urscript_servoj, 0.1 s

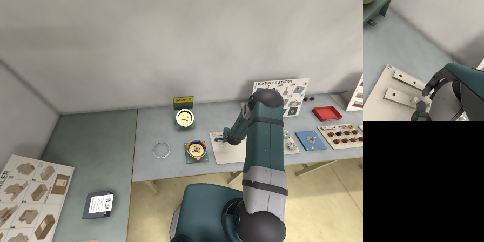R joints -1 66 110 -33 0, 560 21 843, 0 0 -100, 100 1 0, 6, tips 18 31 106, 18 60 107, 6 44 73. Torso joints 817. Base. Head 14 55. Camera 10 190 1758, 56 14 -82, 24 -97 0
servoj([-0.0108, 1.1588, 1.9137, -0.5730, 0.0009])
rq_move(239)
set_thumb([0.018, 0.031, 0.106])
set_index([0.018, 0.060, 0.107])
set_middle([0.006, 0.044, 0.073])
set_torso([0.817])
set_base([0.000, 0.000, 0.0000])
set_head([0.2438, 0.9592])

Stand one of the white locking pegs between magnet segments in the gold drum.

servoj([-0.0106, 1.1607, 1.9117, -0.5740, -0.0001])
rq_move(236)
set_thumb([0.018, 0.031, 0.107])
set_index([0.017, 0.062, 0.108])
set_middle([0.006, 0.044, 0.075])
set_base([0.000, 0.000, 0.0003])
